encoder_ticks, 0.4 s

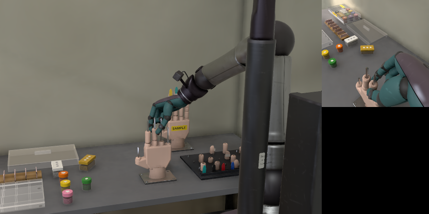R joints 23 13 21 104 48 49 -44, 507 116 173, -19 46 -87, 92 38 0, 5, tips 15 34 124, 15 63 126, 7 45 63, -10 42 56, -22 42 51. Torso joints 539. Camera -708 657 616, 88 -40 -27, -42 -91 1
2312,2190,2282,3227,2593,2611,1550,5,15,34,124,15,63,126,7,45,63,-10,42,56,-22,42,51,539

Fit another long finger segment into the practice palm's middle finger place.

2312,2191,2282,3225,2591,2612,1552,17,15,25,124,14,70,126,7,42,67,-10,39,59,-22,41,55,539
